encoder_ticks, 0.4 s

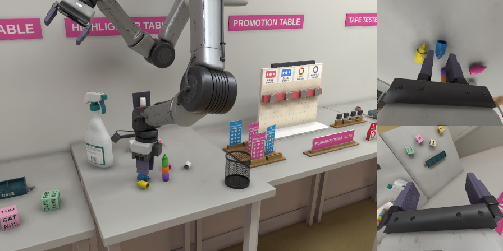R joints 24 -10 -34 114 16 -96 119, 465 96 472, 43 54 -73, 82 10 56, 94. L joints -7 31 -52 98 10 -66 40, 218 174 48, 9 -2 -100, -24 -97 -1, 27. Torso joints 667. Base. Camera 15 1111 536, 6 -94 -34, -100 -6 0
2320,1936,1656,3348,2226,957,3403,94,1969,2402,1453,3167,2158,1302,2503,27,667,0,0,2048

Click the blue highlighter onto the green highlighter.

2319,1936,1656,3348,2226,957,3403,94,1983,2378,1447,3094,2163,1343,2485,27,667,0,0,2048
